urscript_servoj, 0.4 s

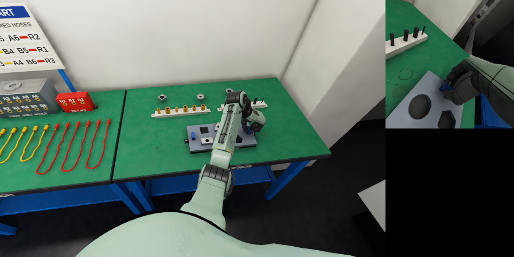R joints 43 38 71 -32 -90 56, 517 -537 53, -1 2 -100, -25 -97 -2, 13, tips 20 39 148, 31 72 150, 9 71 150, -14 51 68. Torso joints 617. Base. Camera 100 -32 772, 58 -26 -77, -41 -91 0
servoj([0.7473, 0.6586, 1.2314, -0.5504, -1.5698, 0.9821])
rq_move(227)
set_thumb([0.020, 0.039, 0.148])
set_index([0.031, 0.072, 0.150])
set_middle([0.009, 0.071, 0.150])
set_ring([-0.014, 0.051, 0.068])
set_torso([0.617])
set_base([0.000, 0.000, 0.0000])

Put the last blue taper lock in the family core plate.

servoj([0.7475, 0.6579, 1.2289, -0.5504, -1.5666, 0.9837])
rq_move(225)
set_thumb([0.020, 0.038, 0.148])
set_index([0.031, 0.073, 0.150])
set_middle([0.009, 0.072, 0.150])
set_ring([-0.014, 0.051, 0.067])
